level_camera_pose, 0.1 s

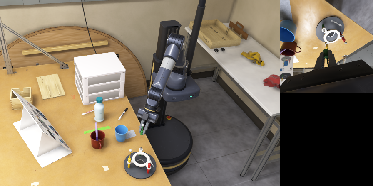R 123 1204 1140, -24 85 -48, 89 0 -45, 15. Base. Camera 1407, 6 63 77, 100 -9 0
R531801535476585452589500455015 B500500500

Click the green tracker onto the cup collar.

R531804535476585452589500455000
